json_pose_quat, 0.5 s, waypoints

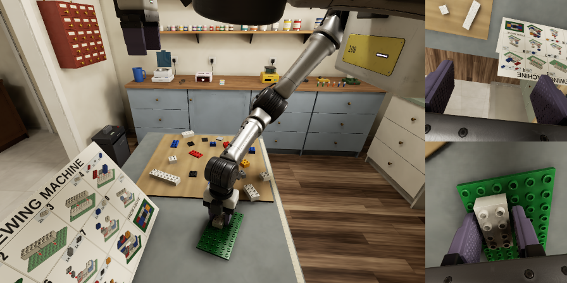R 429 117 25, 0 0 -100, -95 31 0, 40. L 614 49 503, 0 0 -100, 0 100 0, 94. Base. Camera 423 557 549, 6 -86 -50, -100 -7 0
{"right": {"position": [0.429, 0.117, 0.025], "rotation": [0.001, 0.587, -0.810, 0.001], "gripper": 0.040}, "left": {"position": [0.614, 0.049, 0.503], "rotation": [0.000, 0.000, -1.000, 0.000], "gripper": 0.094}, "base": [0.000, 0.000, 0.000]}

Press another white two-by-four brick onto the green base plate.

{"right": {"position": [0.429, 0.118, 0.051], "rotation": [0.002, 0.587, -0.810, 0.001]}, "left": {"position": [0.614, 0.049, 0.502]}}
